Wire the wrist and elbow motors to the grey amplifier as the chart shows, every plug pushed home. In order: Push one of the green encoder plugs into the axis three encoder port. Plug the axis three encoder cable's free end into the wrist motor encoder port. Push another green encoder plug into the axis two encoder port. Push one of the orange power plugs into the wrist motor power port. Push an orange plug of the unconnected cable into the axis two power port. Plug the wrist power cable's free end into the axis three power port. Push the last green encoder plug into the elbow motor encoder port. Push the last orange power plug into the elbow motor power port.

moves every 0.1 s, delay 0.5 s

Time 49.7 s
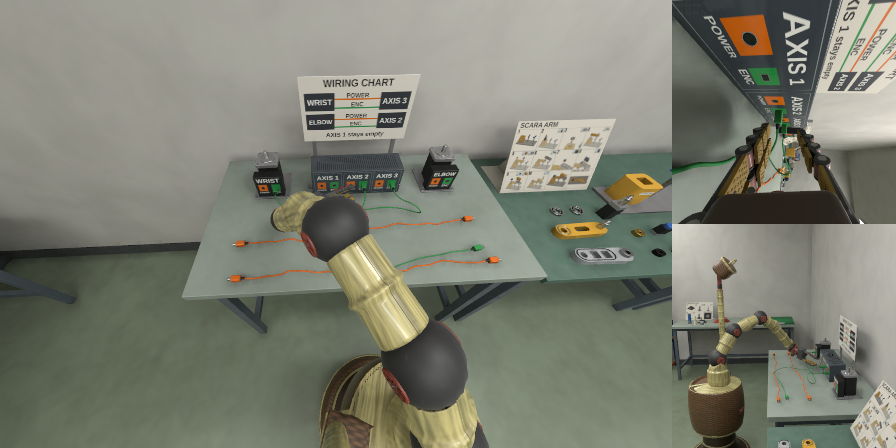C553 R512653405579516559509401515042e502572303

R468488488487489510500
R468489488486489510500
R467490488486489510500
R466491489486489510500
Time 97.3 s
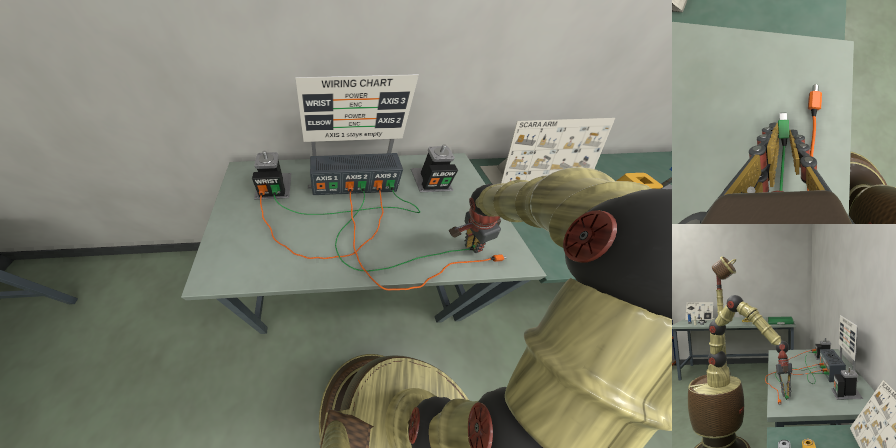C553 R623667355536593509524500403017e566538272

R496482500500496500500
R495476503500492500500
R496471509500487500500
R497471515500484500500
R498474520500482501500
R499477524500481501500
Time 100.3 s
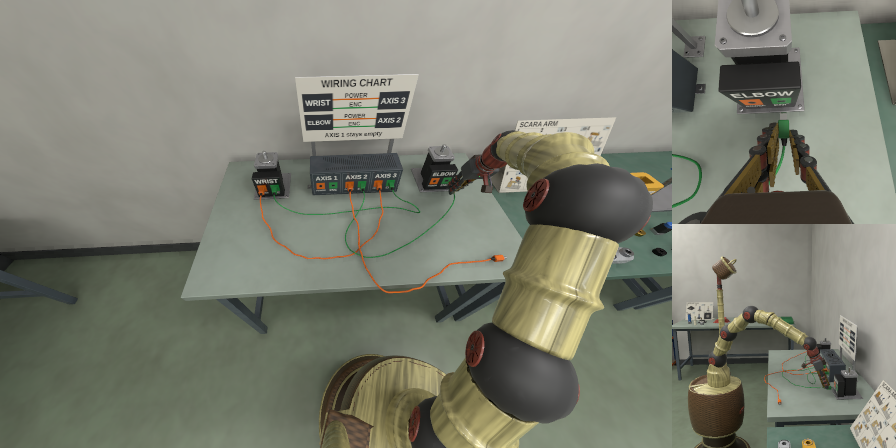C553 R619655414498593537600500506017e580553298

hold
R499498502
R499498505
R499498507500499500500
R499498507
R499499506
R499499505
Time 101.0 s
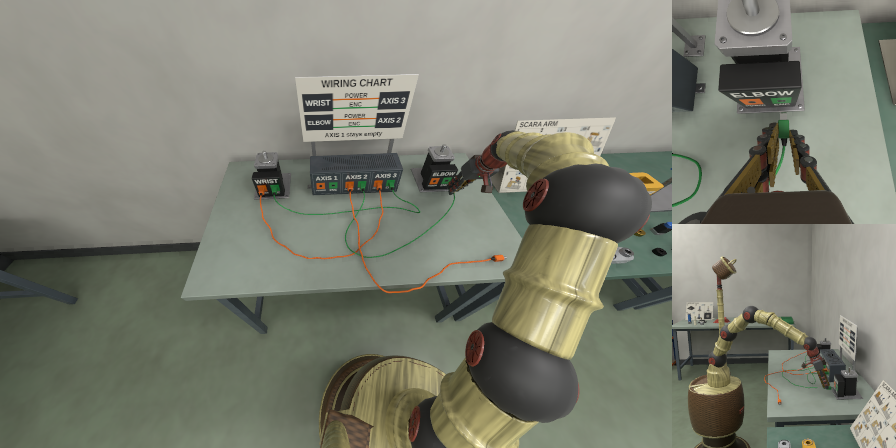C553 R620655414498593537600500506017e580553298

R499499505
R500500505
R500500506
R500498506
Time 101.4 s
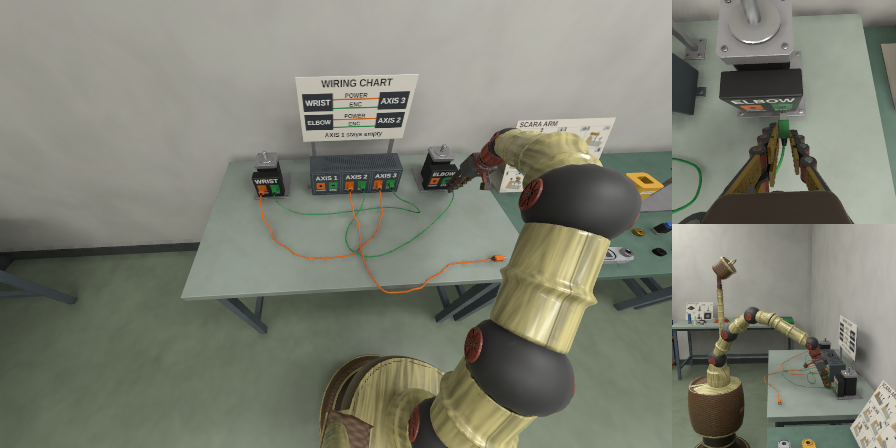C553 R619655417497593537600500507017e580555300

R500498505
hold
hold
R500499506
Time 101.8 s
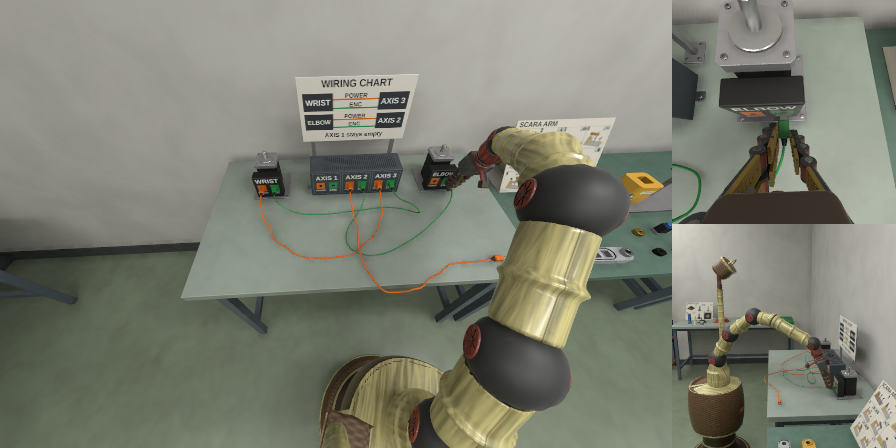C553 R619655420497593537600500507017e581556302

R500499510502500499500
R500500512
R500500512
R500500511
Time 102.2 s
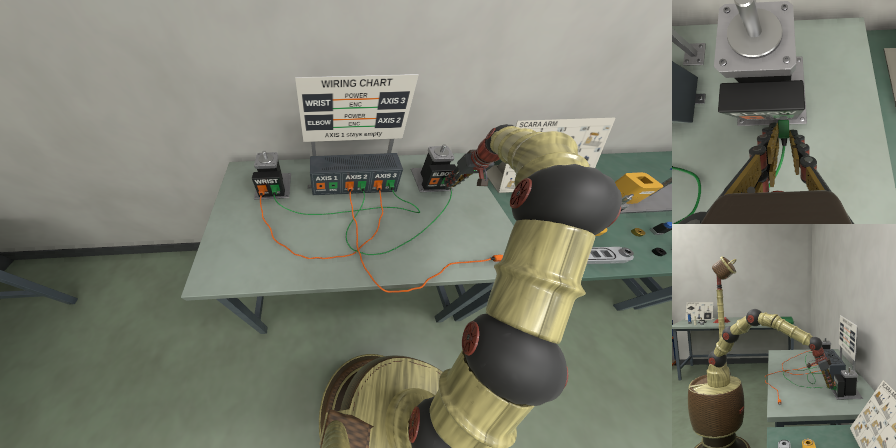C553 R619655421497593536600500507017e581558304

hold
hold
R500499505
R500499500
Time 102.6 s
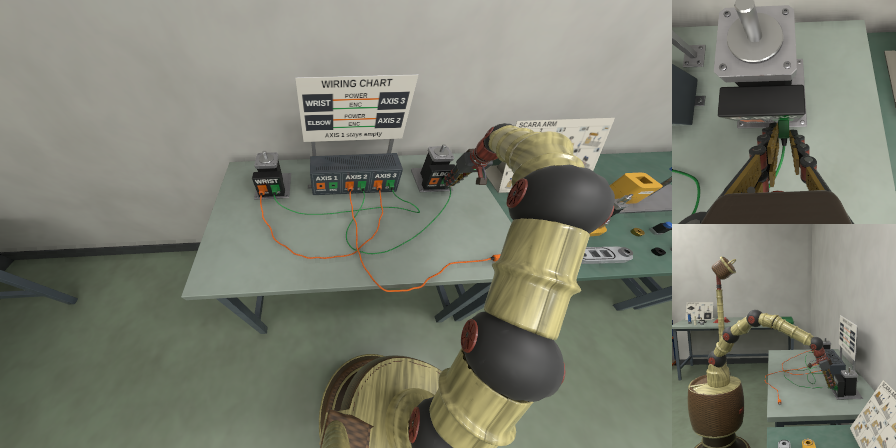C553 R619655424497593536600500507017e581559307

R501499498
R500498497
hold
R500498498500500500500
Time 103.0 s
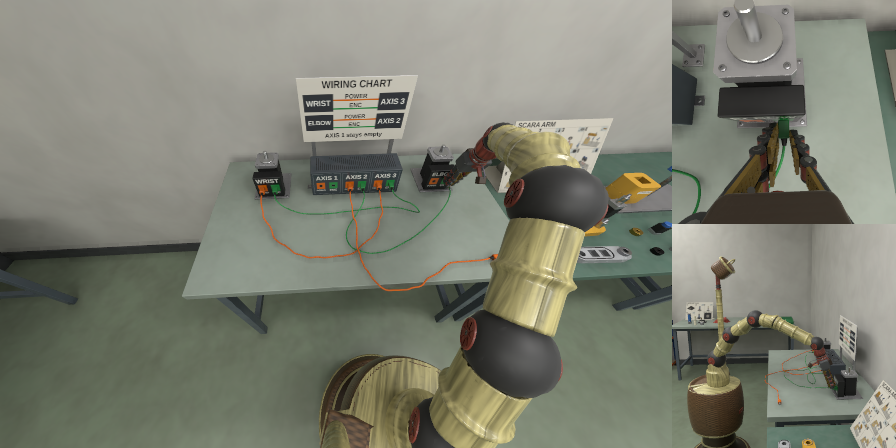C552 R619655425497594535600500507017e582560309

hold
hold
R500498498500500500525
hold
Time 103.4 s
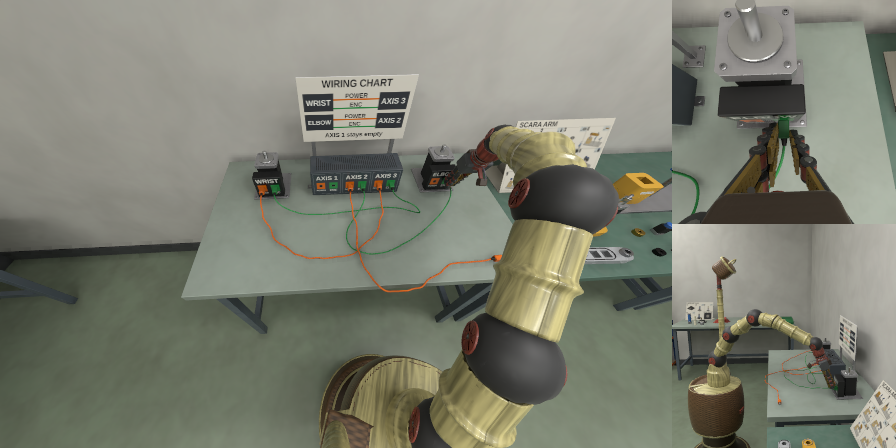C553 R619655423498593537600500507017e581558304

hold
hold
hold
hold
hold
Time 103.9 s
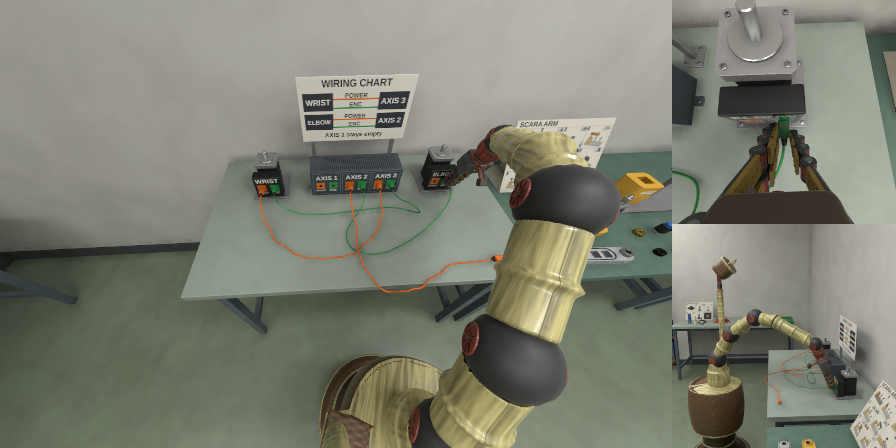C553 R619655422498593537600500507017e581558304

hold
R500498499
hold
hold
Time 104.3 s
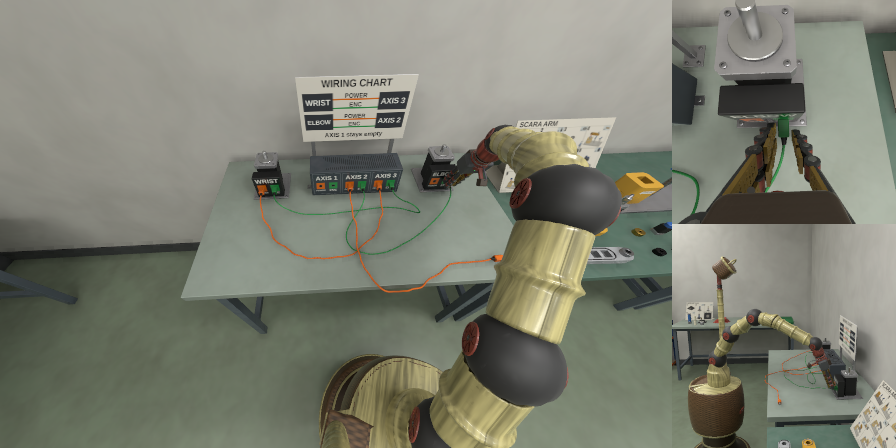C553 R619655422498593537600500507028e581557304

hold
R500495497
R500491494500501500500
R501484490500502500500
R501479487500503500500
R502476485500507500500
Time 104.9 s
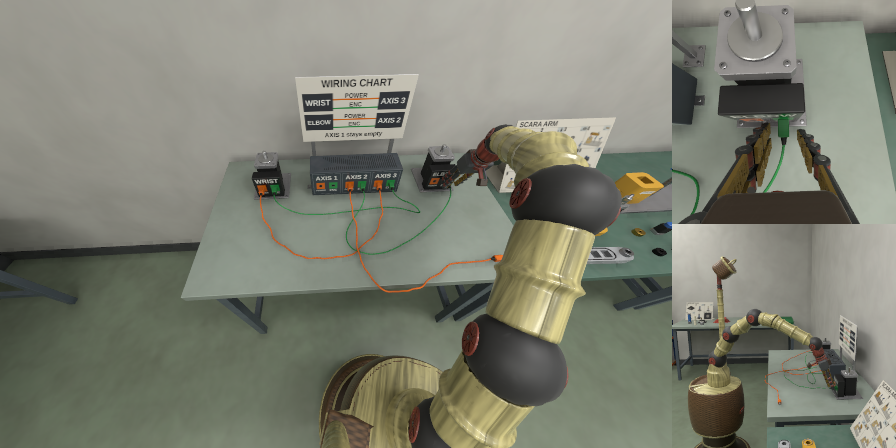C553 R619655422498593537600500507042e581557304

R502475484500512500500
R503476482499516501500
R503477481499518501500
R505480479499518500500
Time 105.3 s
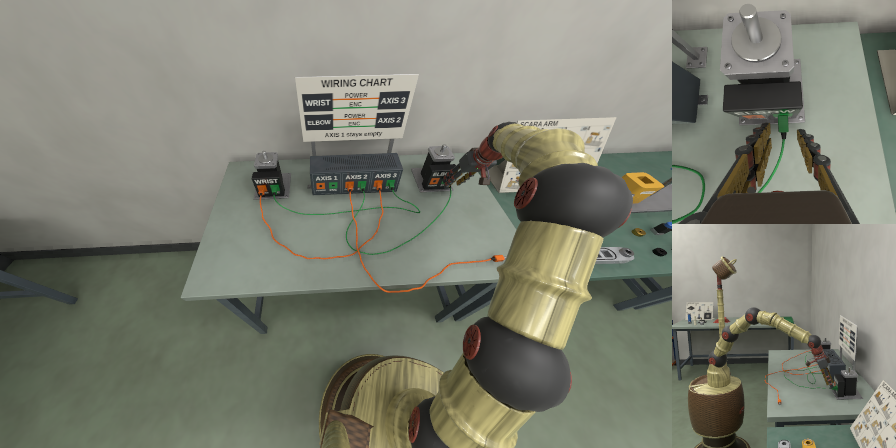C553 R619651419498593537600500505042e580555301

R506482477499519500500
R506485475499519501500
R507488474499519501500
R508490473499519500500
